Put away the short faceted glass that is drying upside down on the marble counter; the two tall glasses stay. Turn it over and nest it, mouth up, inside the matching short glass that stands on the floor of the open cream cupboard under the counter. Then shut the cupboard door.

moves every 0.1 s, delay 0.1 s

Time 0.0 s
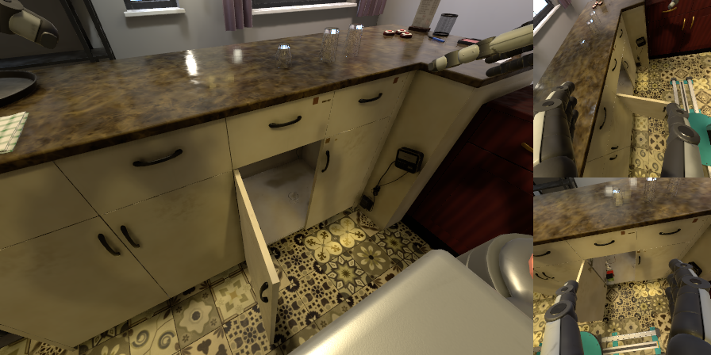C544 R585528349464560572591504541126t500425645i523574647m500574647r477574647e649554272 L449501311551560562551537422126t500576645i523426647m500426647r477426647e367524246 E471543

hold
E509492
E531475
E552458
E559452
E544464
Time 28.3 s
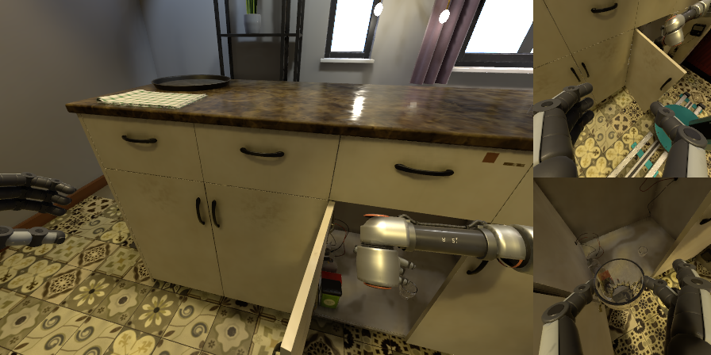C532 R584637357545566560579500439060t500457645i523578645m500535647r477578645e636574306 L417559315566560545556500417083t500551645i523450646m500450647r477450647e348578235 E486532

R500519500e500519500 L500519499e500520500
R500519500e500519500 L500519499e500520500
R500519500e500519500 L499520500e500519500
R500519500e500519500 L500520501e500519500
R500519499e500519500 L500519500e500519500
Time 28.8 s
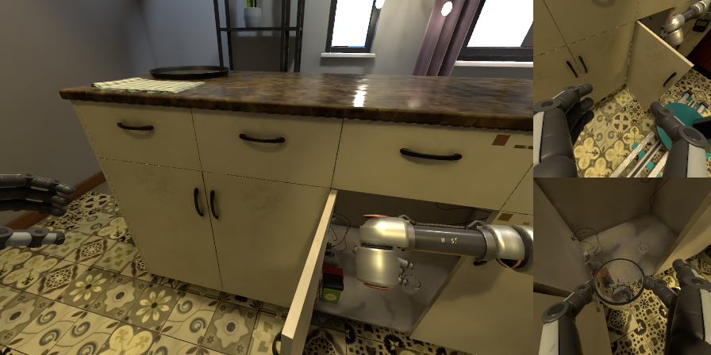C532 R583637357545566560579500439060t500457645i523578645m500535647r477578645e636574306 L417560315566560545556500417083t500551645i523450646m500450647r477450647e348578235 E486532

R500519499e500519500 L500519500e500519500
R500518500e500519500 L500518500e500519501
R500519500e500520500 L500520500e500520500
R500520500e500521500 L500520500e500520500
R500520500e500520500 L500520500e500520500
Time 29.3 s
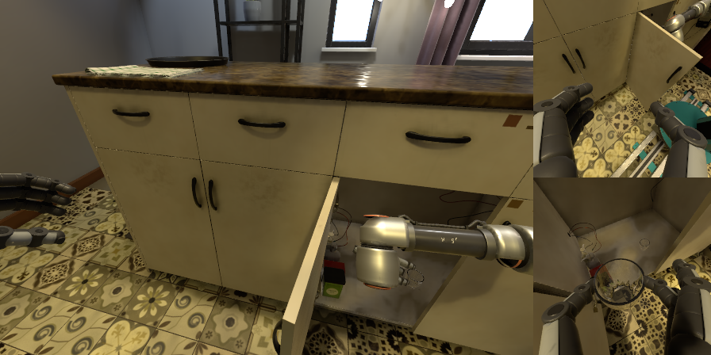C532 R583637357545566560579500439060t500457645i523578645m500535647r477578645e636574306 L417560315566560545556500417083t500551645i523450646m500450647r477450647e348578235 E486532

R500519500e500519500 L500519500e500520500
R500518500e500519500 L500519499e500520500
R500520500e500520500 L500520500e500520500
R500520500e500520500 L500520500e500520500
R500520500e500520500 L500521500e500520500
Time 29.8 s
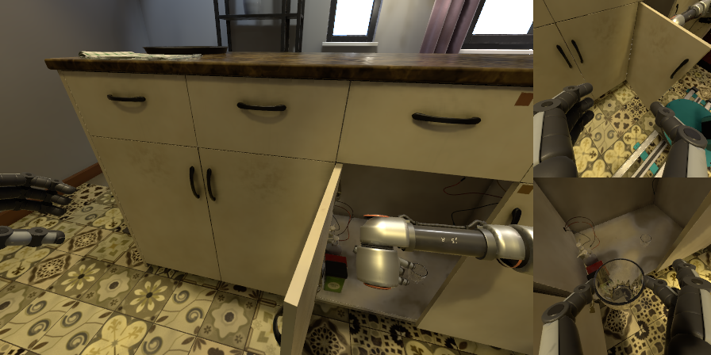C532 R584637357545566560579500439060t500457645i523578645m500535647r477578645e636574306 L417559315566560545556500417083t500551645i523450646m500450647r477450647e348578235 E486532

R500520500e500521500 L500521500e500521500
R500520500e500521500 L500520500e500521500
R500520500e500521500 L500520500e500520500
R500520499e500521500 L500521500e500521500
R500521499e500521500 L500521500e500522500
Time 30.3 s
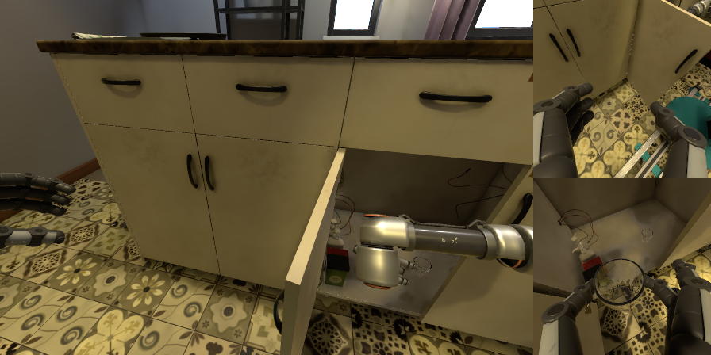C532 R584637357545566560579500439060t500457645i523578645m500535647r477578645e636574306 L417559315566560545556500417083t500551645i523450646m500450647r477450647e348578235 E486532

R500522500e500521500 L500522500e500522500
R500522500e500522500 L500522500e500522499
R500520500e500521500 L499521500e500521500
R500520500e500521500 L500520500e500521500
R500519500e500521500 L500520500e500521500
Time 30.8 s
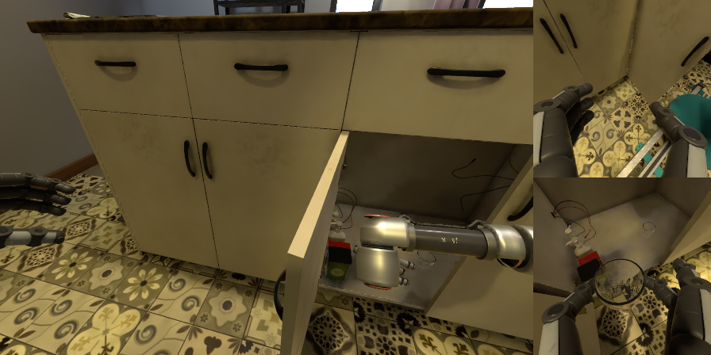C532 R584637357545566560579500439060t500457645i523578645m500535647r477578645e636574306 L417559315566560545556500417083t500551645i523450646m500450647r477450647e348578235 E486532

R500518500e500520500 L500518500e500520502
R500514500e501518500 L500515500e500519503
R500511500e500514500 L500512500e500514501
R500508500e500509500 L500508499e500509499
R500505500e499505500 L500505499e500505500
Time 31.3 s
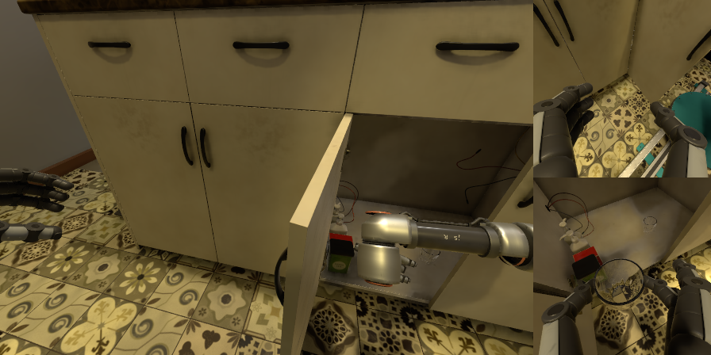C532 R584635357545566560579500439060t500457645i523578645m500535647r477578645e636574305 L417557315566560545556500417083t500551645i523450646m500450647r477450647e348578236 E486532

hold
hold
hold
hold
R505505498501500499500 Lt500496500i500504500m500503500r500504500
R511511497503501497500 Lt500491500i500510500m500509500r500509500
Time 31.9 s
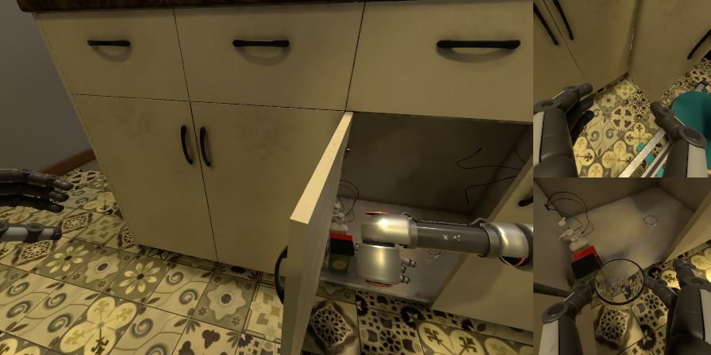C532 R584635357545566560579500439060t500457645i523578645m500535647r477578645e636574305 L417557315566560545556500417083t500551645i523450646m500450647r477450647e348578236 E486532

R517518496505501496500 Lt500489500i500512500m500511500r500512500
R521521496506502495500 Lt500491500i500512500m500511500r500512500
R522520499506502495500e503503495 Lt500494500i500512500m500512500r500512500
R520517502505502496500e499490505 Lt500495500i500512500m500512500r500512500
R520515504504502497500e492476517 Lt500490500i500512500m500512500r500512500
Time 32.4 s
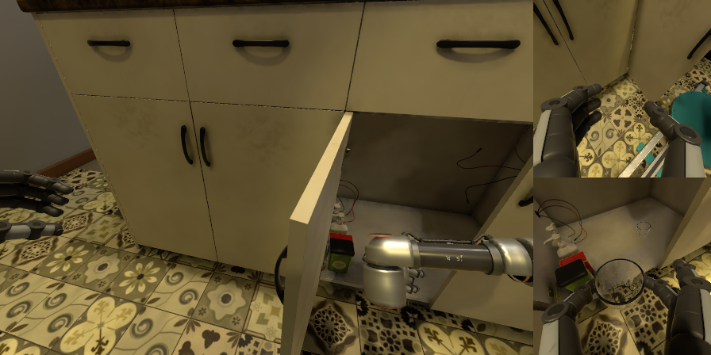C532 R593644356552557564578500437060t500457645i523578645m500535647r477578645e638577302 L417558315566560545556500417060t500541645i523464646m500463647r477464647e348578236 E486532

R523514508504502497500e490472520 Lt500488500i500512500m500513500r500512500
R531513519503503497500e491479514 Lt500488500i500512500m500513500r500512500
R536512528502504497500e497487506 Lt500488500i500512500m500513500r500512500
R535509533501504498500e500494501 Lt500487500i500505500m500506500r500505500
R533507536500504500500e500497500 Lt500487500i500505500m500506500r500506500
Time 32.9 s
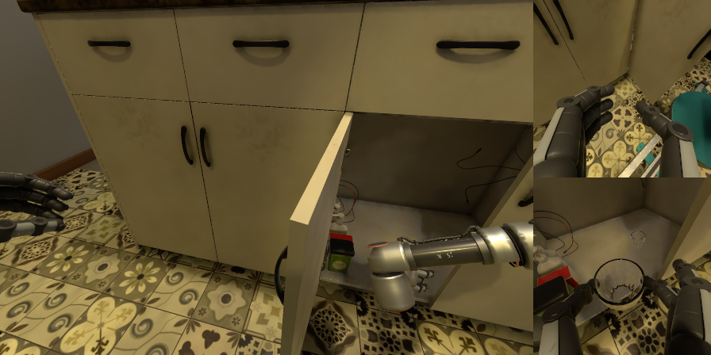C532 R608652364557549565575500434060t500457645i523578645m500535647r477578645e634566309 L417558315566560545556500417029t500528645i523482647m500481647r477481647e348578236 E486532

R533506538499503500500e499498501 Lt500497499m500503499r500503499
R533505538499503500500 Lt500499500i500501500r500501500
R532505538500503500500 Lt500498500r500501500
R532505538500503500500 Lt500493498i500503499m500503499r500503499
R532505538500503500500 Lt500497500i500501500m500500501r500501500
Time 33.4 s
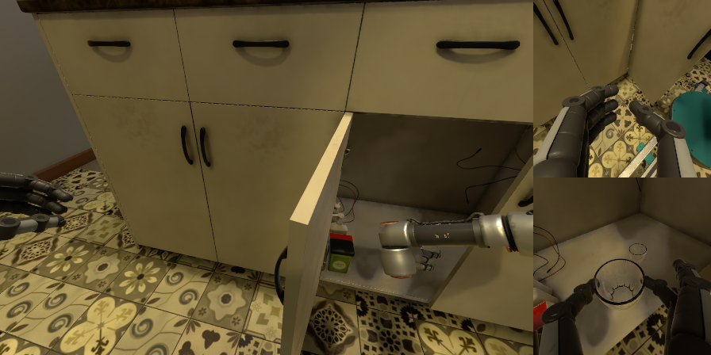C532 R626655385562549561570500429060t500457645i523578645m500535647r477578645e633566311 L417558315566560545556500417014t500519645i523486647m500487646r477486647e348578236 E486532

R533505538500503501500 Lt500497499i500502500m500501500r500502500
R535506535500503501500 Lt500501501i500500501m500499501r500499501
R537506530500503500500e487507512 Lt500500501i500499500m500499500r500499500
R539508520 Lt500499501i500499500
R541509510 Lt500499500
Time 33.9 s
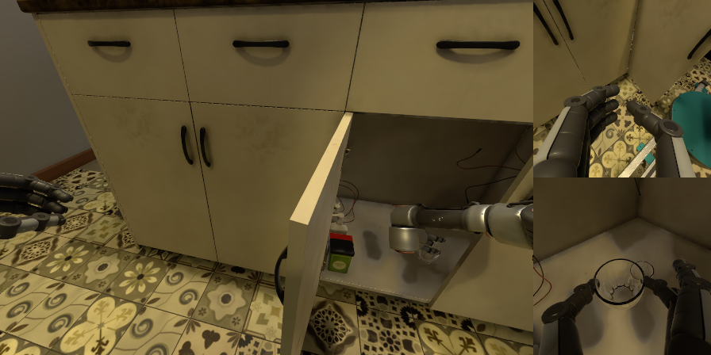C532 R645658405566549557565500424060t500457645i523578645m500535647r477578645e627569317 L417558315566560545556500417011t500516645i523487647m500487647r477487647e348578236 E486532

R542510502
R538510499
R530509499
R523507499 Lr500501500
R516504499
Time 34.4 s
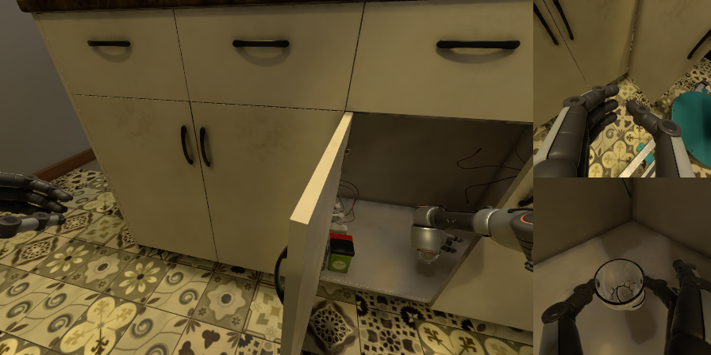C532 R666663408566549557565500424060t500457645i523578645m500535647r477578645e626574316 L417558315566560545556500417010t500515645i523486647m500487647r477486646e348578236 E486532

R511502499
R506501499
R502501499
hold
R500500500
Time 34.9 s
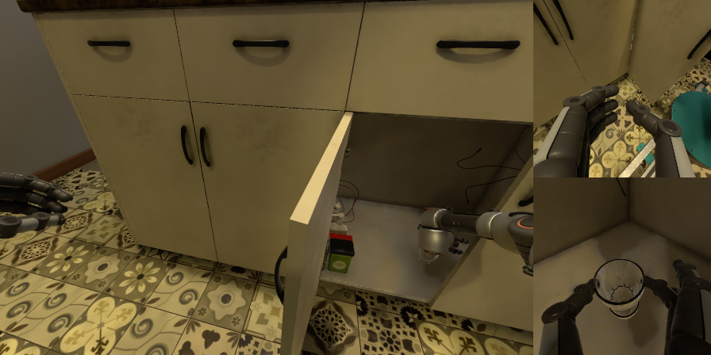C532 R671664407566549557565500424060t500457645i523578645m500535647r477578645e626576316 L417558315566560545556500417010t500515645i523486647m500487647r477487646e348578236 E486532

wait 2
R500506500
R501513500499501500500
R500518500
R499517500500500501500
R500516500
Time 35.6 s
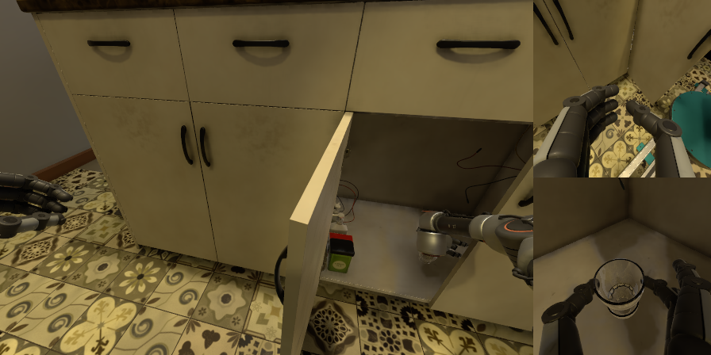C532 R672669407566549556565499424060t500457645i523578645m500535647r477578645e623580318 L417558315566560545556500417010t500515645i523486647m500487647r477487646e348578236 E486532

R500515500
R500513499
R499511500
R500509500
R500507500
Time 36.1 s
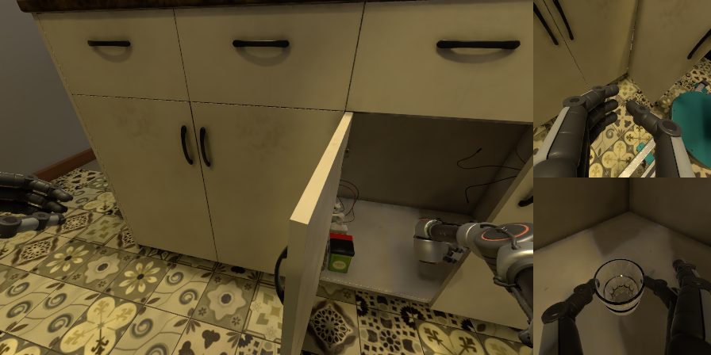C532 R672677407566550556565500424060t500457645i523578645m500535647r477578645e618587319 L417558315566560545556500417010t500515645i523486647m500487647r477487646e348578236 E486532

R500504500
R500504500
hold
hold
Rt500514498m500479495
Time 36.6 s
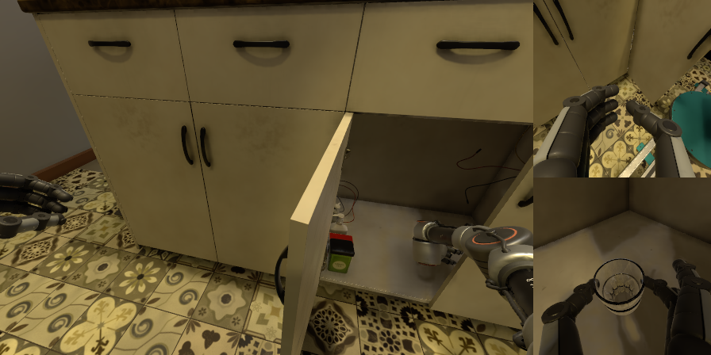C532 R672679408566549557565500424060t500457645i523578645m500535647r477578645e617589320 L417558315566560545556500417010t500515645i523486647m500487647r477487646e348578236 E486532

Rt500505500m500493499
Rt500499500m500501500
Rt500499500m500501500
Rt500498500m500501500
Rt500498500m500502500
Rt500492501i500505498m500507500r500505498
Rt500487501i500514492m500513500r500514492
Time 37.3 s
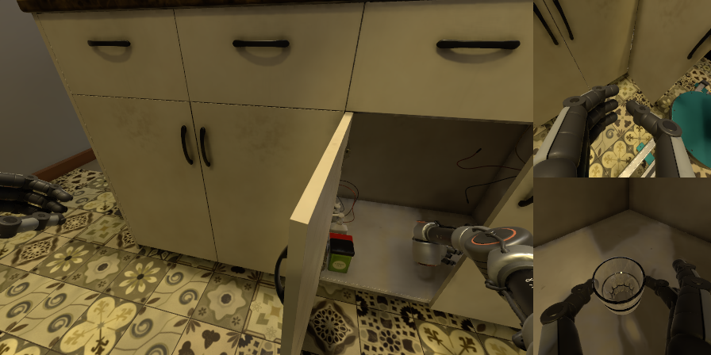C532 R672679407566550556565500424066t500454645i523578645m500538647r477578645e616589320 L417558315566560545556500417010t500515645i523486647m500487647r477487646e348578236 E486532

Rt500488500i500518489m500513500r500515491
Ri500516489r500513491
R499500499t500497499i500512491m500504500r500512491
R497498498t500500499i500508494r500509493
R494495495t500503499i500505496r500507495e507489500
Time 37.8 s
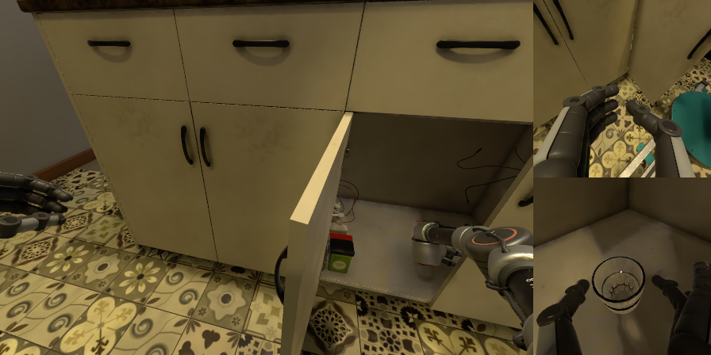C532 R671679407566550556565500424092t500442646i523598632m500551647r477597634e616589320 L417558315566560545556500417010t500515645i523486647m500487647r477487646e348578236 E486532

R490492492t500504500r500504497e511483498
R486489488t500504500
R477482488i500502498
R469476491
R464473501
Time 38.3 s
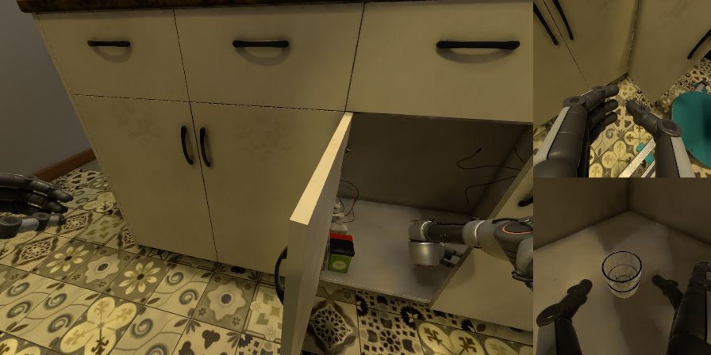C532 R662673402566550557565500424087t500446645i523600632m500551647r477602630e624579317 L417558315566560545556500417010t500515645i523486647m500487647r477487646e348579236 E486532

R462472510500500499500
R460473507
R458477496500499500500i500503497e501483502
R461484481500497500500e507485496
R464490469500497500500e513491488
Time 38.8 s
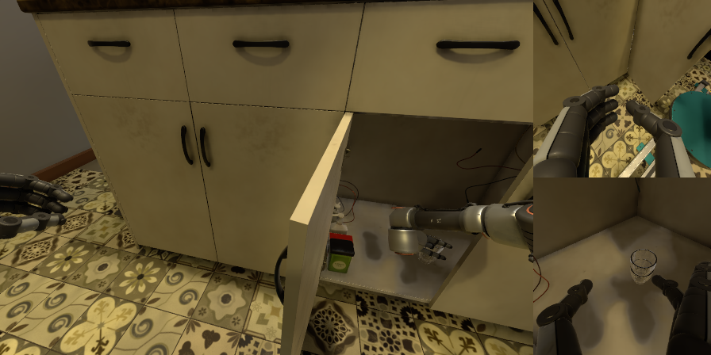C532 R641659402565549558566500425087t500447645i523600631m500551647r477602630e627569317 L417558315566560545556500417010t500515645i523486647m500487647r477487646e348578236 E486532

R466494462500497500500e514496486
R467495461500497500500e510495490
R467496461500497500500
R467495461500497500500
R467496460500496500500
